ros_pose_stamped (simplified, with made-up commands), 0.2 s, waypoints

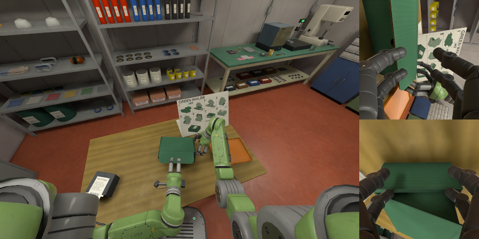R 501 -114 89, 0 28 -96, -100 -2 -1, 82, tips 18 -49 147, 18 49 147, -18 49 147, -18 -49 147. L 351 29 179, 93 -1 -38, 38 0 93, 37, tips 19 27 147, 18 -26 146, -18 -26 146, -18 26 146. Base. Camera 105 2 822, 66 1 -75, 2 -100 0
right_pose: {position: {x: 0.5009, y: -0.1135, z: 0.0888}, orientation: {x: -0.705, y: 0.694, z: 0.100, w: 0.103}}
right_gripper: {position: 0.0816}
right_thumb: {thumb_x: 0.0180, thumb_y: -0.0490, thumb_z: 0.1469}
right_index: {index_x: 0.0184, index_y: 0.0486, index_z: 0.1467}
right_middle: {middle_x: -0.0184, middle_y: 0.0489, middle_z: 0.1467}
right_ring: {ring_x: -0.0184, ring_y: -0.0489, ring_z: 0.1466}
left_pose: {position: {x: 0.3512, y: 0.0291, z: 0.1785}, orientation: {x: 0.588, y: 0.586, z: 0.393, w: 0.396}}
left_gripper: {position: 0.0366}
left_thumb: {thumb_x: 0.0186, thumb_y: 0.0267, thumb_z: 0.1466}
left_index: {index_x: 0.0184, index_y: -0.0259, index_z: 0.1463}
left_middle: {middle_x: -0.0184, middle_y: -0.0259, middle_z: 0.1464}
left_ring: {ring_x: -0.0184, ring_y: 0.0263, ring_z: 0.1463}
base: {forward: 0.0000, left: 0.0000, turn_left: 0.000}

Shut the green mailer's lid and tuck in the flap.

right_pose: {position: {x: 0.4957, y: -0.1137, z: 0.0705}, orientation: {x: -0.707, y: 0.696, z: 0.093, w: 0.091}}
right_gripper: {position: 0.0818}
right_thumb: {thumb_x: 0.0181, thumb_y: -0.0484, thumb_z: 0.1469}
right_index: {index_x: 0.0184, index_y: 0.0483, index_z: 0.1467}
right_middle: {middle_x: -0.0184, middle_y: 0.0476, middle_z: 0.1489}
right_ring: {ring_x: -0.0184, ring_y: -0.0433, ring_z: 0.1482}
left_pose: {position: {x: 0.3475, y: 0.0292, z: 0.1413}, orientation: {x: 0.556, y: 0.553, z: 0.437, w: 0.439}}
left_gripper: {position: 0.0368}
left_thumb: {thumb_x: 0.0182, thumb_y: 0.0266, thumb_z: 0.1465}
left_index: {index_x: 0.0184, index_y: -0.0262, index_z: 0.1463}
left_middle: {middle_x: -0.0184, middle_y: -0.0268, middle_z: 0.1465}
left_ring: {ring_x: -0.0184, ring_y: 0.0262, ring_z: 0.1465}
base: {forward: -0.0001, left: 0.0006, turn_left: 0.000}
